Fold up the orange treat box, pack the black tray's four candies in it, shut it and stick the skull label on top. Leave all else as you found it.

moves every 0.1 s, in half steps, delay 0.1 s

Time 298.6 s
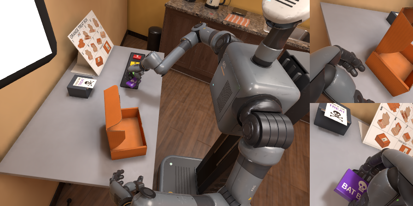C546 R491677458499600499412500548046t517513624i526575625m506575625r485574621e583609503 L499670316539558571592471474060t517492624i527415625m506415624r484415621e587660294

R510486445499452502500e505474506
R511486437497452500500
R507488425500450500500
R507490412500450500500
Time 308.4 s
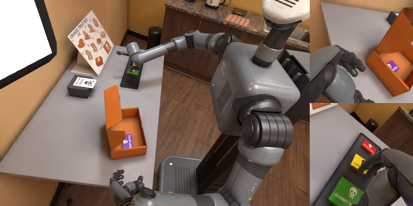C546 R487691512500600500512500599071t517503624i528590625m506591624r484590621e572620496 L499670316539558571592471474060t517492624i527415625m506415624r484415621e587660294

R501540498500498500500
R500530500
R500520500
hold
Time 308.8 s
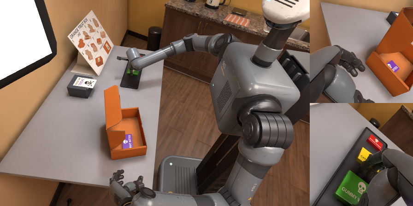C546 R487698512500600500511500599071t517503624i528590625m506591624r484590621e571623495 L499670316539558571592471474060t517492624i527415625m506415624r484415621e587660294

R500504500
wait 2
R502504501t500501500i500497500m500497501r500498500
Rt500507500i499492500m500491501r501492500
R500506500t500510500i499488500m500488501r501489500
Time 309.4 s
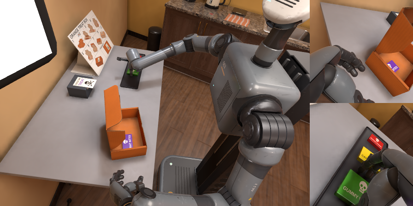C546 R487698512500600501511499599070t517503624i527589625m506590624r484589621e571623495 L499670316539558571592471474060t517492624i527415625m506415624r484415621e587660294

Rt500510500i499488500m500488500r501489500
Rt500510500i499494500m500488500r501490500
Rt500499500i500500499m500495500r500495500
Ri500499500m500499500r500496500
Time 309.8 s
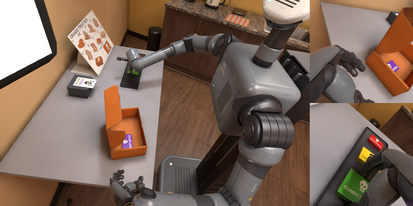C546 R487698512500600500511500599052t516510624i526579625m506578625r485577621e571624495 L499670316539558571592471474060t517492624i527415625m506415624r484415621e587660294

Rt501503500i500497500r500499499
Rt501509500i500495500m500499500
Rt501512499i500494499r500499500
Rr500499500
Rt500512499i499493499m500496499r500499500
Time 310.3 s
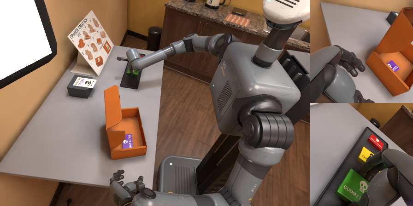C546 R487698512500600500511500599051t517510624i526578624m506578624r485576621e571624495 L499670316539558571592471474060t517492624i527415625m506415624r484415621e587660294

hold
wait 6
R503490500
R501472498e504480511
R502448491500494500500
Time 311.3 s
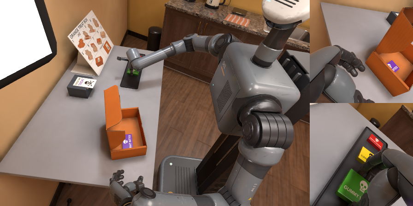C546 R487695511500600500511500599051t516510624i526577624m506577624r485576621e571622496 L498671316539558571592471474060t517492624i527415625m506415624r484415621e587660294

R506438479500484500500
R512448459500472500500
R512464441500462500500
R515478431501454498500
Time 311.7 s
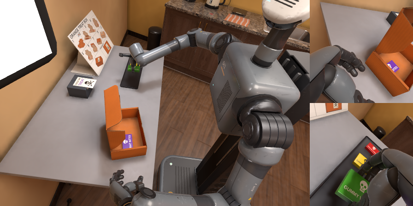C546 R489684503500600500491500600051t516510624i526577624m506577624r485576621e577615500 L499670316539558571592471474060t517492624i527415625m506415624r484415621e587660294

R516484427501448498500
R516488424498448499500
R517488425498450499500e523470513
R517486425500450500500e521470512
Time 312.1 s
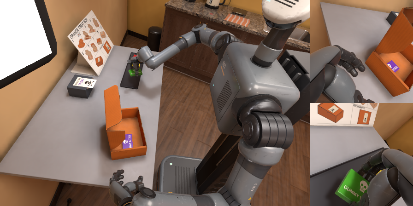C546 R492681486501600501453500588051t516510624i526577624m506577624r485576621e583610503 L499670316539558571592471474060t517492624i527415625m506415624r484415621e587660294

R517486425500448500500e518472509
R517488425498448499500
R517488425498450499500
R516486424499450502500
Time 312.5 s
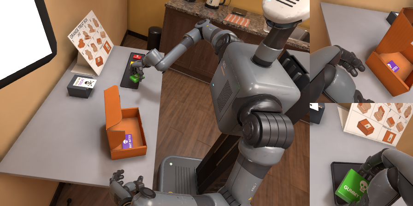C546 R496678469501600501423500563051t516510624i526577624m506577624r485576621e586605505 L499670316539558571592471474060t517492624i527415625m506415624r484415621e587660294

R515486425499450502500
R514486423498448499500
R508488421500448500500
R497488412500448500500
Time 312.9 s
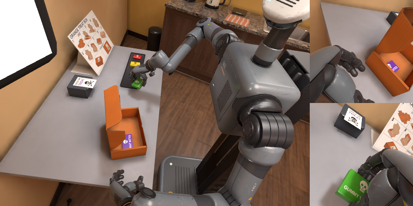C546 R499675452500600501404499528051t516510624i526577624m506577624r485576621e587604505 L499670316539558571592471474060t517492624i527415625m506415624r484415621e587660294

R489488406498450499500e465520490
R486490403498452499500
R484492399500454500500
R491494400500464500500
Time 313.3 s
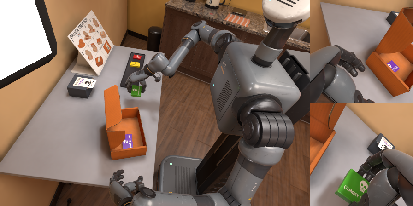C546 R496673430500600501400500491051t516510624i526577624m506577624r485576621e578610502 L498670316539558571592471474060t517492624i527415625m506415624r484415621e587660294

R501494400499476502500
R513496399497488500500e447550461
R520498399e444552452
R517500402e444554444
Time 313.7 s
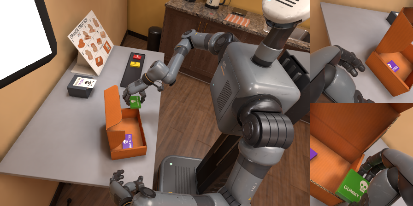C546 R497672408500600500402500479051t516510624i526577624m506577624r485576621e565622493 L499670316539558571592471474060t517492624i527415625m506415624r484415621e587660294

R507504409e446550438 L500500500
R482514428e452538441
R461526449e459524448
R450548469
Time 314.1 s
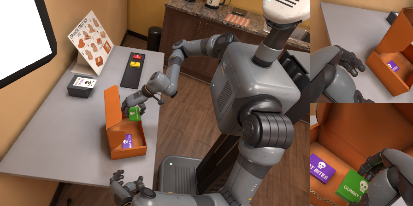C546 R493677390500600501402500480051t516510624i526577624m506577624r485576621e554630480 L499671316539558571592471474060t517492624i527415625m506415624r484415621e587660294

R453566486
R468574496
R484574501
R493560502
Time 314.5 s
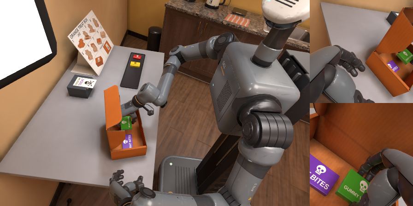C546 R486691389500600501402500479051t516510624i526577624m506577624r485576621e553636474 L498671316539558571592471474060t517492624i527415625m506415624r484415621e587660294

R499544502
R499528502e502504497
R500516500
R500506503
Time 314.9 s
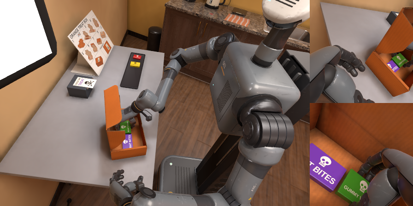C546 R486698389500600500402500479051t516510624i526577624m506577624r485576621e554637473 L498670316539558571592471474060t517492624i527415625m506415624r484415621e587660294

hold
Rt502511499m500497500
hold
Rt501508500i500495500m500498500
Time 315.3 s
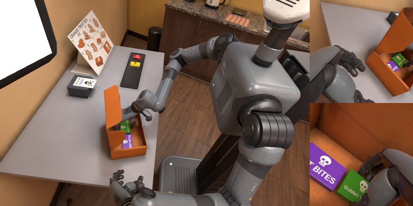C546 R486698389500600500402500479051t517510623i526577624m506577625r485577621e554637473 L499671316539558571592471474060t517492624i527415625m506415624r484415621e587660294

Rt500503500i500498500m500499500r500499500
Rt500499500i500501500m500501500r500501500
Rt500499500r500502500
Rt500498500i500502500m500502500r500503500
Rt500497500i500502500m500503500r500503500
Rt500494500i501507500m500508500r499507500
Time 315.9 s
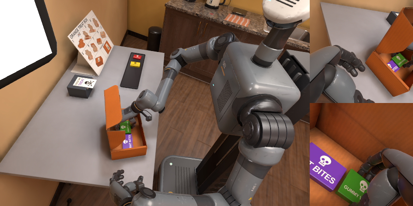C546 R486698389500600500402500479054t516509623i527580625m506579625r485579621e554637473 L499671316539558571592471474060t517492624i527415625m506415624r484415621e587660294

Rt500491500i501509500m500513500r499510500
Rt500491500r499509500
R500502500t500493500m500509500
Rt501500500m500506500
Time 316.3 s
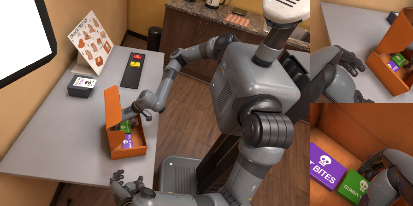C546 R486698389500600500402500479072t516500624i527588625m506590624r484589621e555637473 L499670316539558571592471474060t517492624i527415625m506415624r484415621e587660294

R500500500t500504500
R500496500t500502500m500502500
R500482500t500505501i500498500m500497500
R502462501t500508501i500495500m500494500
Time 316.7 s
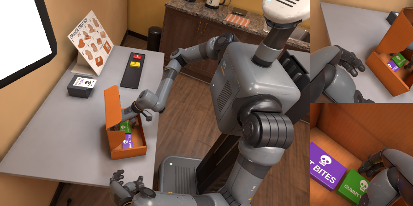C546 R486697389500600500402500480073t517501623i527589625m506594624r484590621e554637474 L498671316539558571592471474060t517492624i527415625m506415624r484415621e587660294

R506436502t500510501i500494500m500494500
R510418503t500498499i500502500m500500501
R526416505t500496499m500501500e493470522
R544426511m500501500
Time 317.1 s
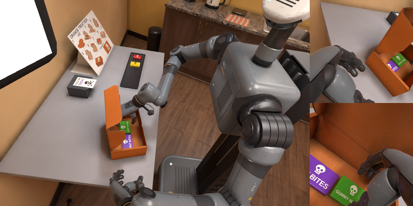C546 R488683390499600500402499480064t517507624i527586625m506589625r484590621e553632478 L499671316539558571592471474060t517492624i527415625m506415624r484415621e587660294

R556448526i500502500
R557470541
R534484564
R506494583e551452562
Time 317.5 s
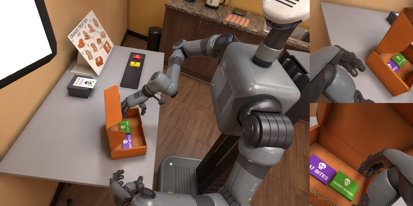C546 R499672397499600500402499480069t517504623i527589625m506590625r484590621e561627488 L499670316539558571592471474060t517492624i527415625m506415624r484415621e587660294

R488500597
R479502603501500498500
R478502604501504498500
R482502602500510500500
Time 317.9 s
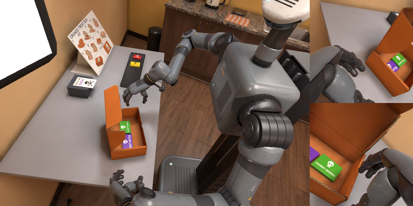C546 R497672419500600500402500480069t517504623i527589625m506590625r484590621e574614500 L498670316539558571592471474060t517492624i527415625m506415624r484415621e587660294

R486506603500524500500e545448527
R489508605500536500500
R489510605502546501500
R492510605502550501500
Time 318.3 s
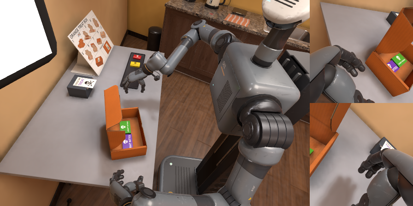C546 R494674445500600500400500506069t517504623i527589625m506590625r484590621e583605504 L499670316539558571592471474060t517492624i527415625m506415624r484415621e587660294

R492510605500552500500
R492510605500552500500
R493510604500550500500e510482503
R493510604501550498500
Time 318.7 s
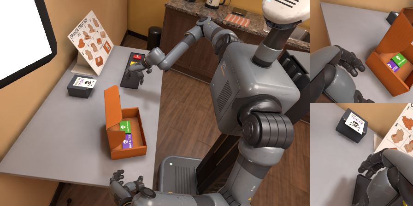C546 R493676465500600500408500540069t517504623i527589625m506590625r484590621e588600505 L499670316539558571592471474060t517492624i527415625m506415624r484415621e587660294

R494510606501552498500
R493512604500552500500
R493512604502550501500
R493510604502552501500
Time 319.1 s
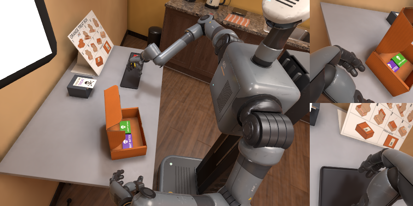C546 R491678489500600500431501572069t517504623i527589625m506590625r484590621e588601505 L499671316539558571592471474060t517492624i527415625m506415624r484415621e587660294

R494510606500552500500e485514496
R492508605501550498500e481514495
R493510604501550498500e478522493
R493510604502552501500e475528490
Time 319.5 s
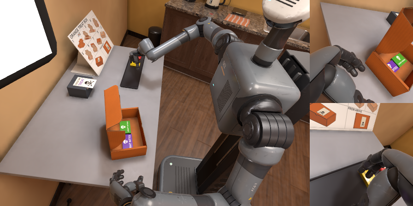C546 R490681512501600500464501593069t517504623i527589625m506590625r484590621e584604504 L499671316539558571592471474060t517492624i527415625m506415624r484415621e587660294

R493510601502550501500e467528487
R493508591501544498500
R495506569501534498500
R497506543502522501500
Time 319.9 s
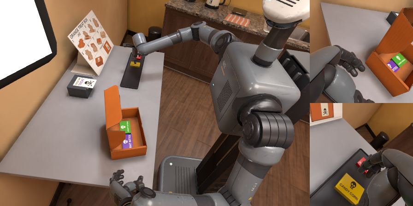C546 R489683534501600499499501600069t517504623i527589625m506590625r484590621e576610501 L499670316539559571592471474060t517492624i527415625m506415624r484415621e587660294

R498502522502510501500
hold
hold
hold
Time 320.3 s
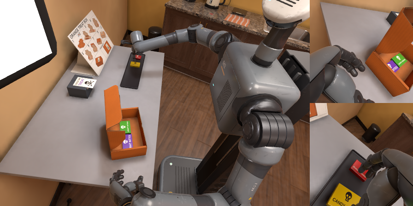C546 R489683538500600499507500600069t517504623i527589625m506590625r484590621e575611501 L499670316539558571592471474060t517492624i527415625m506415624r484415621e587660294

R501510498i500501500
R502524497
R504538495
R504546495
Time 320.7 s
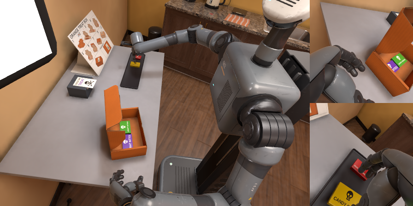C546 R489687537500600500506500600069t517504623i527590625m506590625r484590621e575614500 L499670316539558571592471474060t517492624i527415625m506415624r484415621e587660294

R502546497
R500540500
R500530500
R500520500
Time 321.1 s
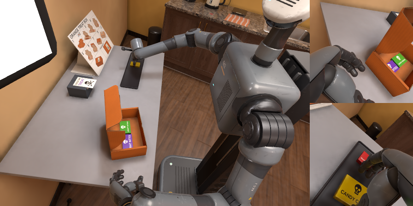C546 R489696537501600500506500600069t517504623i527590625m506590625r484590621e573618498 L499670316539558571592471474060t517492624i527415625m506415624r484415621e587660294

R502510501
Rm500501500
hold
hold
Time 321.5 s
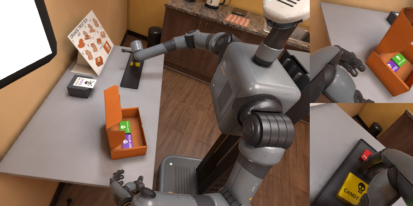C546 R489698537500600500506500600069t517504623i527590625m506590624r484590621e573619497 L499671316539558571592471474060t517492624i527415625m506415624r484415621e587660294

R501508498500498500500t500506500i499495500m500494500r500495500
R501510498499498502500t500512500i499489500m500489500r501489500
Rt500513500i499488500m500488500r501488500
R501510498t500512500i499488500m500488501r501488500
Rt500511500i500495500m500496501r500495500
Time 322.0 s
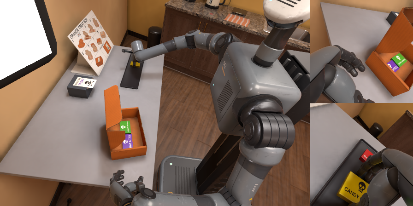C546 R489698537499600500505500600052t516512624i527581625m506580624r485579621e573619497 L499670316539558571592471474060t517492624i527415625m506415624r484415621e587660294

Rt500499500i500495500m500496500r500496500
Rt500501500i500499500m500499500r500499500
Rt501505500i500497500m500498500
Rt501510499i500496499r500498499
Rt501511499i500495499m500498499
Rt501512499i499493499m500496499
Rr500499500
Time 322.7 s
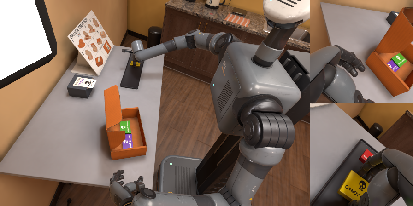C546 R490698537499600500505500600046t517514624i526576625m506576624r485575621e573619498 L499670316539558571592471474060t517492624i527415625m506415624r484415621e587660294

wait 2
R501494498
R501476496500498497500
R501450488500494500500e517466518
R508438471500486500500e529452525
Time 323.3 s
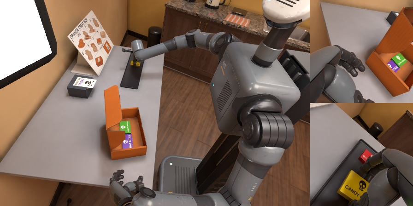C546 R489694536500600500504500600046t517514624i526576625m506576624r485576621e576615500 L498671317539558571592471474060t517492624i527415625m506415624r484415621e587660294

R514446443500472500500
R518464418500462500500
R521478405500454500500
R523486399498452499500
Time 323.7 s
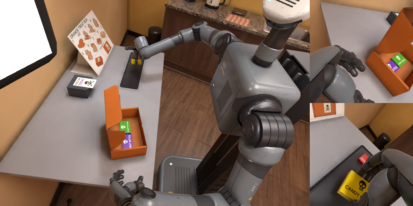C546 R493684519500600500477499597046t517514624i526576625m506576624r485576621e585605504 L499670316539558571592471474060t517492624i527415625m506415624r484415621e587660294

R524488394498450499500
R524486394500450500500
R524486394500450500500e519464505
R522488396498450499500e510466503
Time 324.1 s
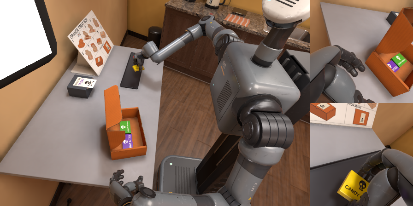C546 R498681499500600501446499584046t517514624i526576625m506576624r485576621e591597506 L499670316539558571592471474060t517492624i527415625m506415624r484415621e587659294

R522488396498450499500
R524488397498452499500
R523486399498452499500
R521488397500450500500
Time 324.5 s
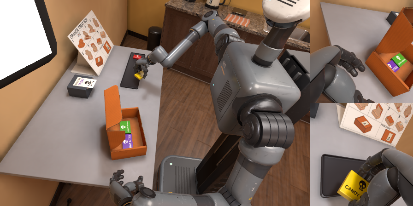C546 R502678476500600500419500559046t517514624i526576625m506576624r485576621e593594506 L499671316539558571592471474060t517492624i527415625m506415624r484415621e587659294

R518488398500450500500
R511488400498452499500t500511499
R493488401498454499500
R477490402500454500500
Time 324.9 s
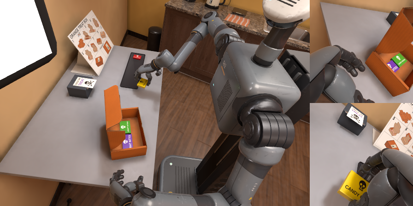C546 R505676453501600501403500525046t517514624i526576625m506576624r485576621e591599506 L499670316539558571592471474060t517492624i527415625m506415624r484415621e587659294

R466490400500454500500e447554487
R461492404497456500500e437550479
R465492405497464500500e436546475
R477492402500472500500
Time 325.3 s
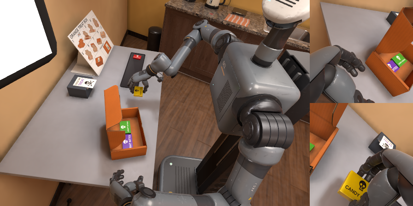C546 R497674431500600500400500491046t516514624i526576625m506576624r485576621e578611502 L498671316539558571592471474060t517492624i527415625m506415624r484415621e587660294

R496496401500482500500
R511498397
R518498398499498502500
R521500397
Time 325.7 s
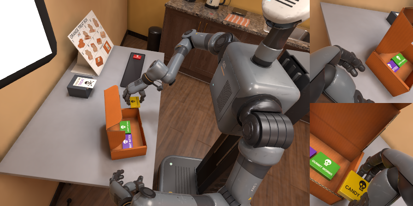C546 R497673409500600500402501479046t516514624i526576625m506576624r485576621e565624492 L499670316539558571592471474060t517492624i527415625m506415624r484415621e587660294

R513504399e441548432
R501508397e437540424
R484512399e441534416
R475518402498500499500e448528414
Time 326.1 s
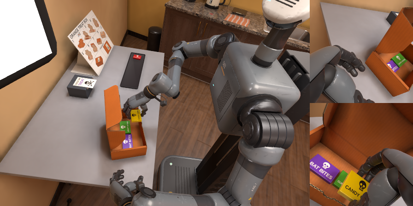C546 R498674386500600501402500479046t516514624i526576625m506576624r485576621e551634474 L499670316539558571592471474060t517492624i527415625m506415624r484415621e587660294

R472532418
R473546436
R479560461
R485566483
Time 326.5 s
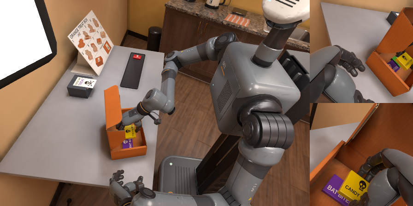C546 R492683369501600501402501479046t516514624i526576625m506576624r485576621e546638460 L498671316539558571592471474060t517492624i527415625m506415624r484415621e587660294

R491558498
R496544502
R500530503e504504501
R502516501
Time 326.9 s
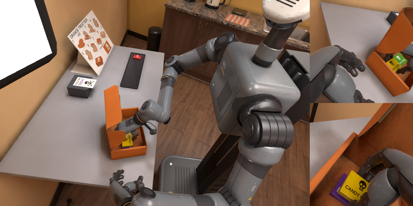C546 R491695368501600500402501479046t516514624i526576625m506576624r485576621e547641458 L499671316539558571592471474060t517492624i527415625m506415624r484415621e587660294

R499508502
hold
hold
R498500499500500500500
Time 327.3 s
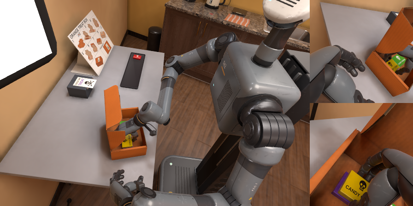C546 R491695368500600500402500479046t516514624i526576625m506576624r485576621e547641458 L499670316539558571592471474060t517492624i527415625m506415624r484415621e587660294

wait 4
R500500500
hold
hold
hold
Rt501508499i500496499m500498500
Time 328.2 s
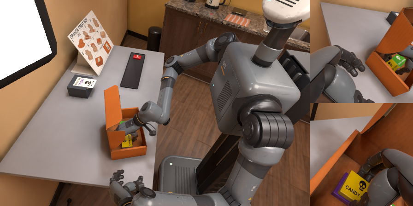C546 R491695368500600500402500479046t516514624i526576625m506576624r485576621e547641458 L499670316539558571592471474060t517492624i527415625m506415624r484415621e587660294

R502504501t500503500i500499500m500499500r500499500
R500506503t500499500i500501500m500501500r500501500
R500506503t500499500i500501500m500501500r500502500
Rt500498500i500502500m500502500r500503500
Rt500498500i500502500m500503500r500503500
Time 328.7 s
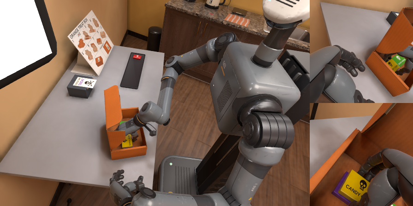C546 R491696368500600500402500479050t516512624i526578625m506578624r485578621e547641458 L499671316539558571592471474060t517492624i527415625m506415624r484415621e587660294

Rt500494500i501507500m500506500r499507500
Rt501493500i501507500m500507500r499508500
Rt501496500
Rt501500500m500503500r500503500
